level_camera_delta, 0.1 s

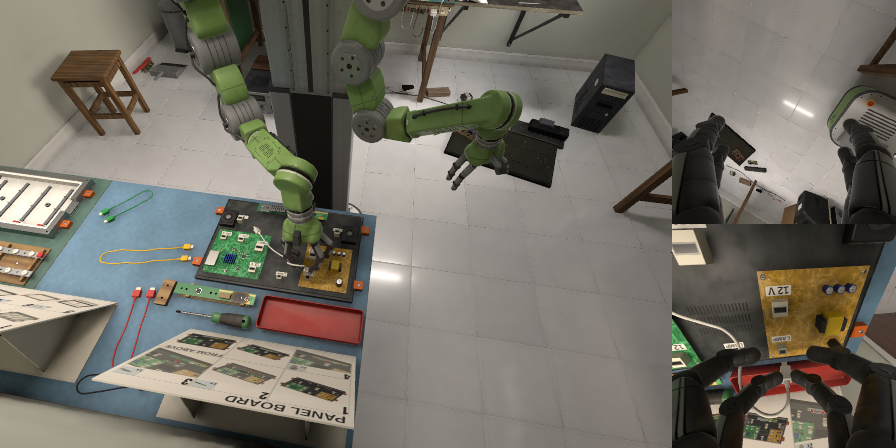R -67 744 371, 5 95 -32, 98 -11 -17, 44, tips 18 -30 130, 18 30 131, -18 14 146, -18 -9 143. L 416 684 630, 22 96 14, -95 25 -21, 126, tips 18 74 147, 18 -74 147, -18 -74 147, -18 74 147. Base. Camera 825, 1 83 55, 100 -1 0

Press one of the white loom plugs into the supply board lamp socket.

R499511500489495501499i500500499m500481491r500517492 L500500500 B500500500
